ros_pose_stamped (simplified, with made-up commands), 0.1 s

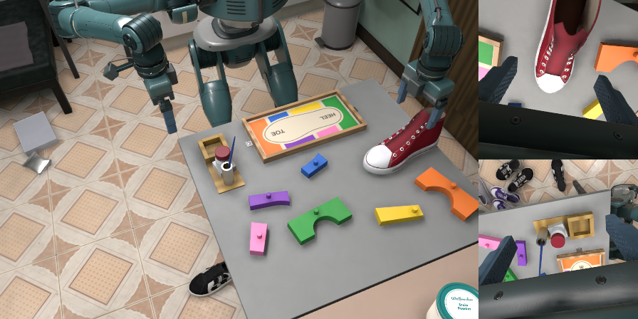R 449 -351 981, 0 0 -100, -100 -7 0, 110. L 593 251 890, 0 0 -100, 99 16 0, 95. Base. Camera 1176 -378 1647, -61 17 -77, 33 94 -6
right_pose: {position: {x: 0.4492, y: -0.3506, z: 0.9815}, orientation: {x: -0.733, y: 0.681, z: 0.000, w: 0.003}}
right_gripper: {position: 0.1100}
left_pose: {position: {x: 0.5928, y: 0.2507, z: 0.8896}, orientation: {x: -0.650, y: -0.760, z: 0.000, w: 0.003}}
left_gripper: {position: 0.0950}
base: {forward: 0.0000, left: 0.0000, turn_left: 0.000}

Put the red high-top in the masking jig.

right_pose: {position: {x: 0.4492, y: -0.3508, z: 0.9814}, orientation: {x: -0.733, y: 0.681, z: 0.000, w: 0.003}}
left_pose: {position: {x: 0.5923, y: 0.2532, z: 0.8899}, orientation: {x: -0.649, y: -0.760, z: -0.001, w: 0.006}}
